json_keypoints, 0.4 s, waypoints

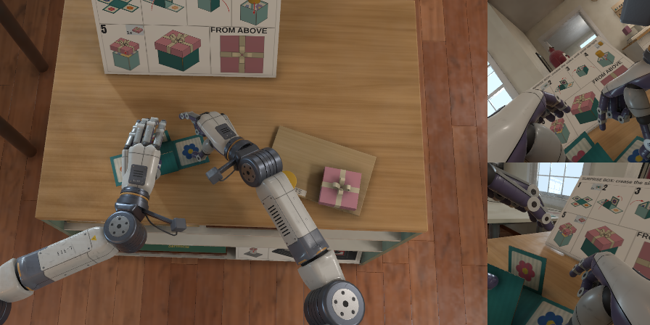R 766 -18 749, 11 59 -80, 86 34 37, 52, tips 18 3 122, 15 95 126, 6 44 74, -10 40 66, -21 39 60. L 721 43 817, 70 -10 -71, -70 10 -70, 83, tips 15 2 125, 21 -96 126, 4 -96 126, -13 -96 121, -28 -96 106. Base. Camera 330 -146 2023, 28 0 -96, 2 -100 1
{"right": {"points": [753.3, -89.3, 844.7, 734.9, -30.5, 735.6, 797.0, -5.8, 762.2], "thumb": [17.7, 2.6, 121.6], "index": [14.9, 95.4, 125.5], "middle": [6.1, 43.5, 74.3], "ring": [-9.9, 40.5, 66.2], "little": [-21.4, 39.2, 59.8]}, "left": {"points": [637.7, 54.5, 902.7, 685.2, 47.8, 781.4, 757.4, 37.9, 853.5], "thumb": [15.2, 1.9, 124.6], "index": [20.9, -95.6, 125.8], "middle": [4.3, -95.5, 125.6], "ring": [-12.7, -95.9, 121.5], "little": [-27.8, -96.5, 106.4]}, "base": [0.0, 0.0, 0.000]}

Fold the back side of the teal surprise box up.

{"right": {"points": [751.6, -84.5, 823.0, 728.3, -28.1, 711.1, 802.8, 0.4, 742.9], "thumb": [9.7, -11.6, 119.5], "index": [14.9, 95.5, 125.5], "middle": [6.1, 43.5, 74.4], "ring": [-10.0, 40.6, 65.7], "little": [-21.1, 39.2, 59.8]}, "left": {"points": [673.6, 65.5, 876.8, 721.0, 58.6, 755.5, 793.1, 48.8, 827.3], "thumb": [14.4, 1.0, 123.6], "index": [20.8, -95.8, 125.8], "ring": [-12.7, -95.7, 121.5], "little": [-27.6, -96.7, 105.7]}, "base": [0.0, -0.6, 0.000]}
